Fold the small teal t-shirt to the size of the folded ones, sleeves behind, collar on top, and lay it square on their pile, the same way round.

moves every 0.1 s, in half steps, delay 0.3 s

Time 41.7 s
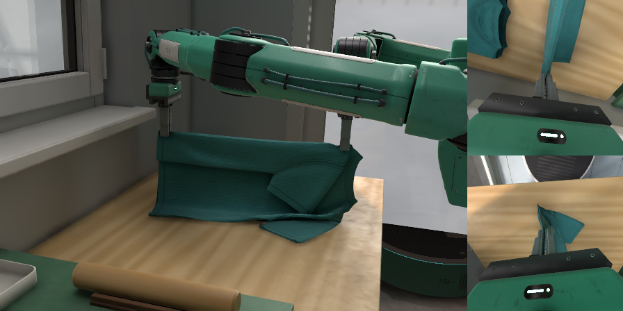C516 R569576527500600500483500402004e601523614 L462577548500600500483500401004e507524466

R501498498
R502496501 L503494499
R502492504 L503490502
R503486506 L503486506
R504482509 L504482509
R505480512 L504478509
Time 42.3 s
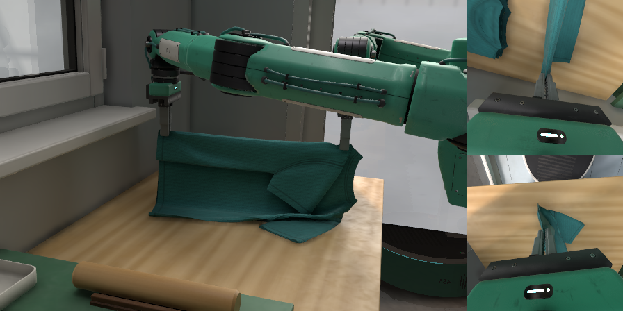C516 R569575528500600500483500402004e602523615 L462576548500600500483500401004e507524466

R505478512 L504478509
R505478512 L505478512
R504478514 L503478511
R505480512e516490509 L504480509
R504480509e514490508 L504482509500502500500
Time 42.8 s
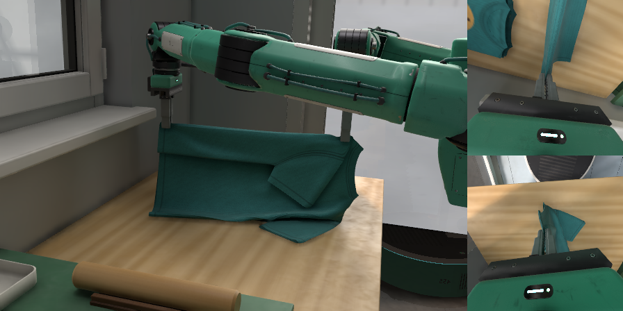C516 R569570531499600500483500402004e605520617 L462571551500600500483500401004e509522471

R503484506e510494506 L503484506
R502490505501498498500e505498503 L504488505
R502494501
hold
hold
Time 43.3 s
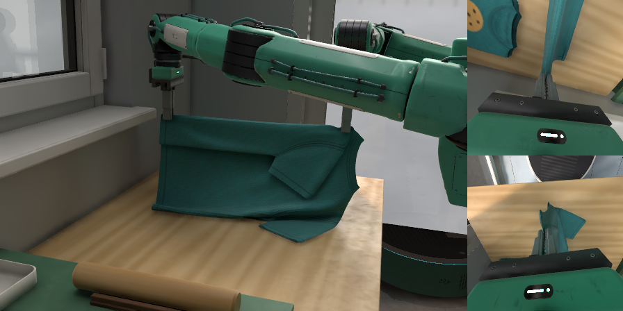C516 R570566534500600500483500401004e609518618 L463567554500600500482500402004e512520475

hold
R503498499
hold
hold
hold
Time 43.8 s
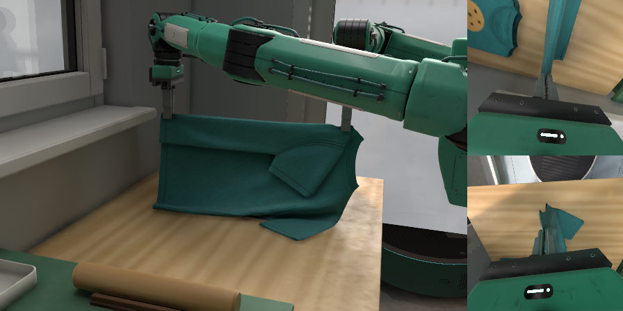C516 R570566534500600500483500401004e609518618 L463567554500600500482500402004e512520475

hold
R501504498 L502504497502500501500
R501512498 L502510497
R502520497503502499500 L502518497503500499500
R502524497504502500500 L502524497505498498500e494510494
R502526497504500500500 L503526495505498498500
R502526497505500498500 L503524495507500499500
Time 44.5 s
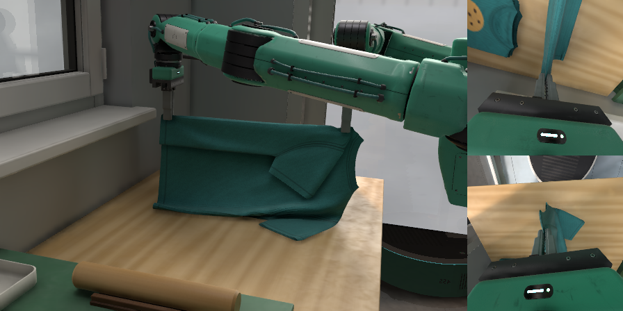C516 R570568534500600500483500401004e608519618 L463569554500600501482501402004e511521474

R502522497507500499500 L503524495507500499500
R501518494507500499500 L502520492507500499500
R500514488510500499500 L499514486510500499500
R499512481510500499500 L497510480510500499500
R498508471511500497500 L495508472511500497500
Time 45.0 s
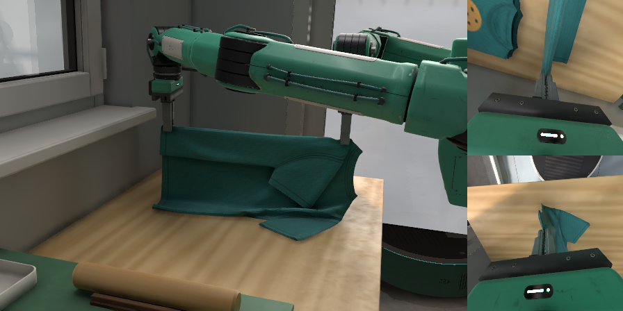C516 R570576534501600506482506402004e604521616 L463576553501600507483507402004e507524468

R495508468511500497500 L497508469513500498500
R495508465513500498500 L496508466513500498500
R496508466513500498500e454490456 L496508466511500497500
R496510470510500499500e463488460 L497510469510500499500
R496512475510500499500e467496465 L497512473510500499500
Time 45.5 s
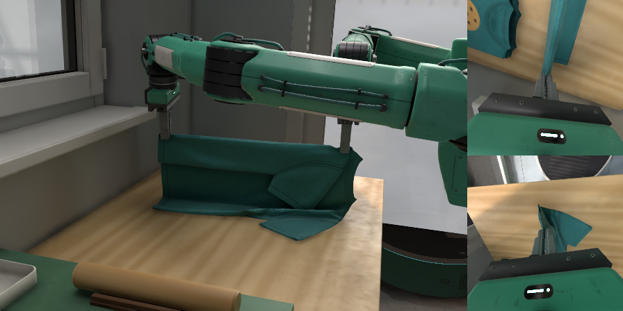C516 R569579527503599517482517403004e593520606 L462579546503598517483518403003e502528453

R499514477510498499500 L498512476510500499500
R499516477508498498500 L497514477508500498500
R497516477507500499500 L498516478508500498500
R498518478507500499500 L498518478508500498500
R500518479507500499500 L498516478507500499500
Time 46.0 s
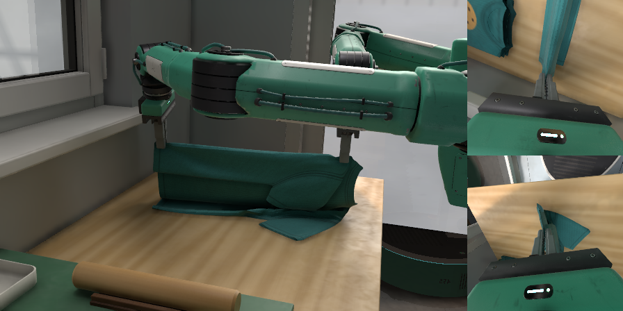C516 R567583519505597526483526405004e583518596 L460583539504597526484526405003e499532441

R501516482507500499500 L501516482507500499500
R501514487505500498500 L501514487507500499500e496508482
R500512491505500498500 L500510491e501506489
R501508494 L499506493503500499500e499508497
R501506494 L501506494503500499500
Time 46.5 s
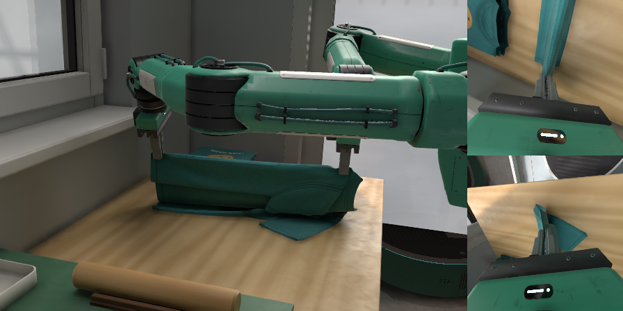C516 R566588514505595532484532407004e577520587 L460589534506594532484533407003e498535433

hold
hold
L503498502
hold
hold
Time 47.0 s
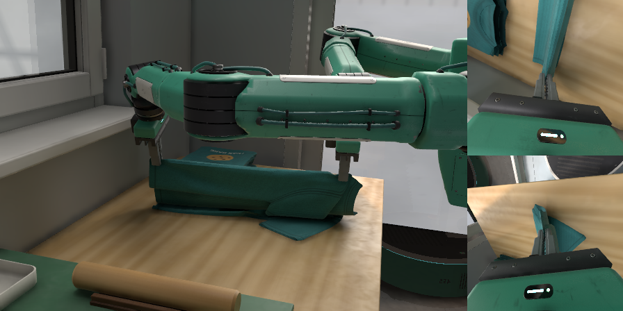C516 R566589513506594533484534407004e575521585 L459590533506594534484535408003e498536431

hold
hold
R503498502 L503498502
hold
hold
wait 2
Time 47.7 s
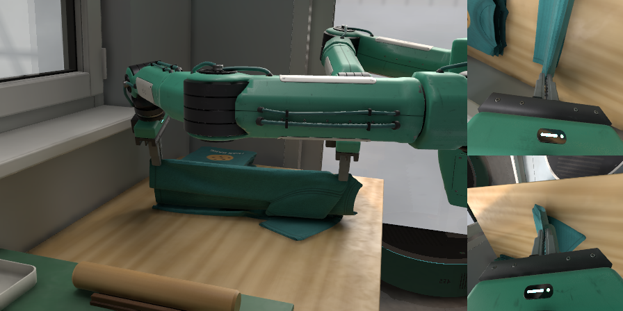C516 R566589513506594533484534407004e575521585 L459590533506594534484535408003e498536431

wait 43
R503502499503500499500 L501500498502500501500
R502506497504500500500 L502504497503500499500
R502510492505500498500e490492481 L501508494505500498500
R501512489505500498500e489484475 L500510491507500499500
R501516487507500499500e485484469 L499514486507500499500
R502518485509500500500e483490465 L499516486507500499500
R501518487507500499500e485496466 L499518486507500499500
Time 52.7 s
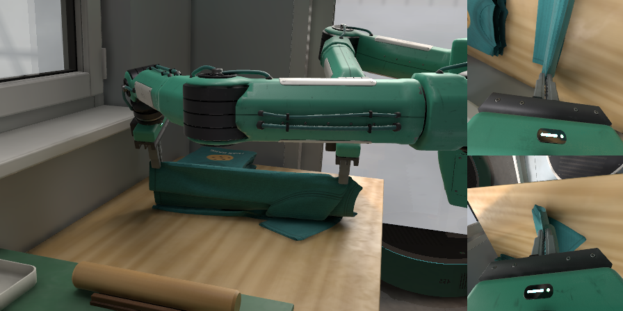C516 R566591512507593537484537409004e573519581 L459592531507593537484538409003e498538428

R499520486507500499500 L501518487507500499500
R499520486507500499500 L499518486507500499500
R502520485507500499500 L500520484507500499500
R500518484505500498500 L500518484
R500518484505500498500 L500516484504500500500
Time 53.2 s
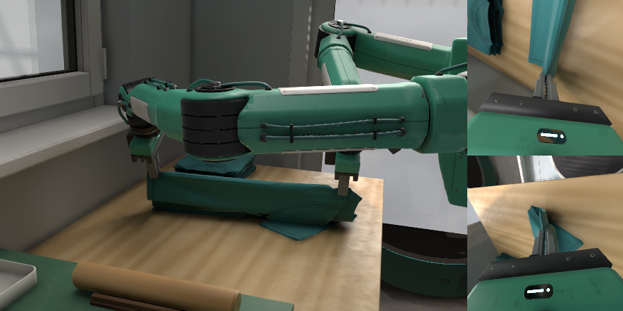C516 R565597507507590543484544412004e569518572 L458598527507590543485544411003e498543422

R499520486 L499516486504500500500
R500520484503500499500 L499518486504500500500
R500518484503500499500 L500518484503500499500
R500518484503500499500 L500518484503500499500
R500518484503500499500 L500516484503500499500
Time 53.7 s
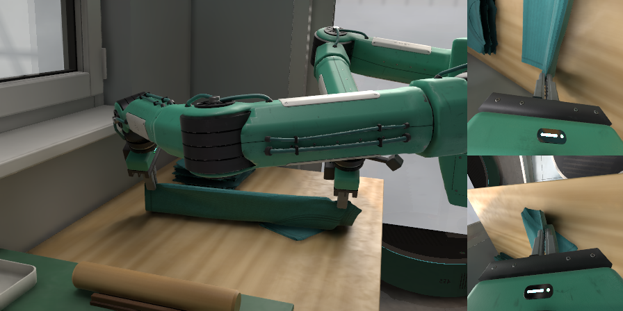C516 R564603503509588547485548414004e565522564 L457604523508588547485548413003e499547417

R500518484 L498516483503500499500
R500518484502500501500 L499518481
R498518483502500501500 L500518484502500501500
R500518484 L500516484
R500518484 L500518484
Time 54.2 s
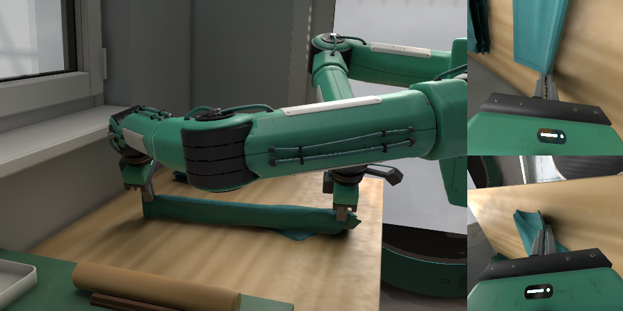C516 R564609498509587549485550415004e563526558 L456609518508587549485550414003e500550412

R499516486 L499516486
R501516487 L498514487
R501514489 L500512488
R500512491 L501512489
R502510492e498520495 L502508492
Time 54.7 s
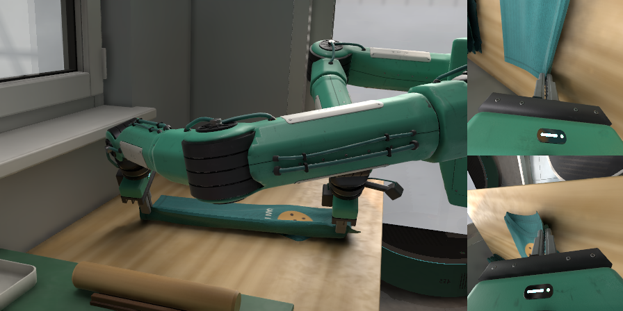C516 R563614494509586549485550415004e562530553 L455614514508587549485550415003e501553409

R501508494e499524497 L501506494e499500502
R500506496e499518497 L500504496
R502504497 L499502497
L504502498
hold
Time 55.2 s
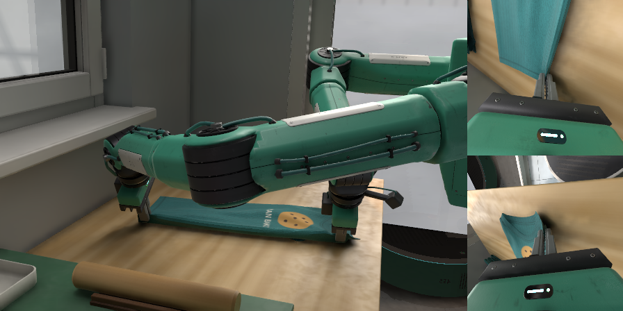C516 R563616492509586549485550415004e561534551 L455617512508587549485550415003e501553408

hold
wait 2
R501496498500500500512 L501496498501500498513
R501494498500500500520 L501494498501500498521
R502494497 L501494498
R502494497 L501492498
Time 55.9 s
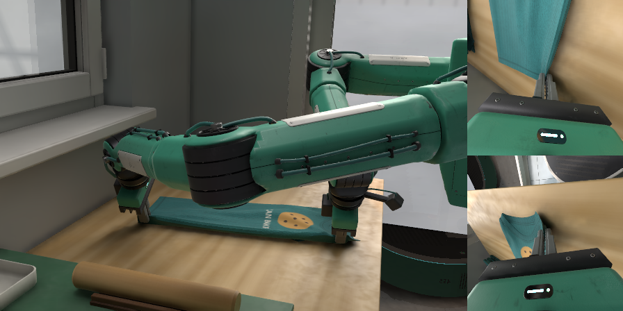C516 R562616491509587549485550415022e561534551 L455617511509586550485550415018e501554408

R501494494 L501490494
R500490491 L501488489
R499486486 L501486487
R498482483500500500506 L500482484500500500506
R499478481497500501500 L499476481496500500500
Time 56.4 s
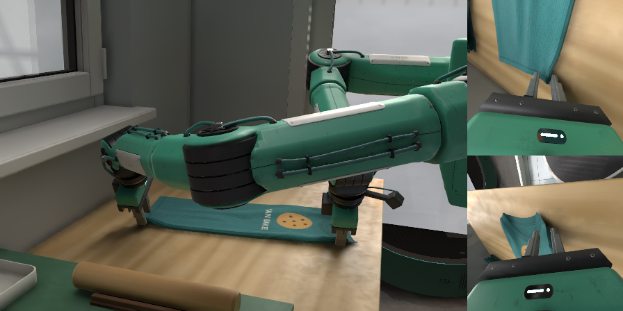C516 R562615490509586549485550415024e561534550 L455616510509586550485550415024e501553406

R499474481492500502511 L498470478490500501507
R498466478486500504500 L497464480486500504500
R497462480484500505506 L499460481484500505506
R499460486482500504500 L500460484482500504500
R500462488482500504504 L501462487483500502504
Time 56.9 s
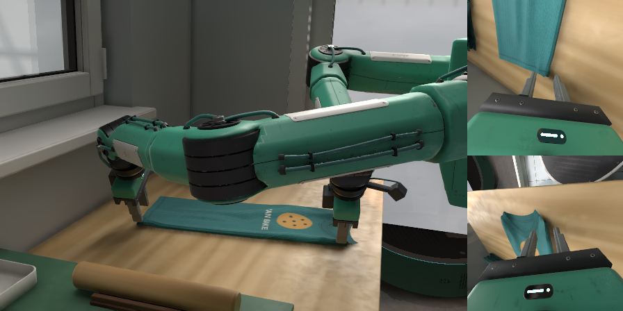C516 R561609484508589545484545412036e561531549 L454609504508589545485545412036e501549404

R501470494486500501500 L501468494485500503500e493474521
R502478497490500501500 L502476497487500502500e496474516
R501490498495500502500 L501488498e497490514
R503496499
L503498499
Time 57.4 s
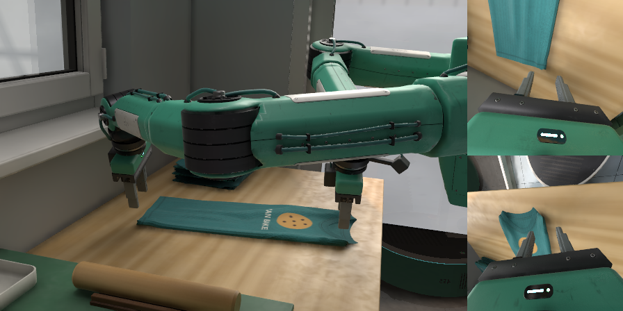C516 R561600482505595531483532407046e562528555 L453600501505595531484531406046e500541406

hold
hold
R501498507498504499500 L506496501500504500500
R497496514498508499500 L512496500497508501500
R493496521497512498500 L516496500497510501500
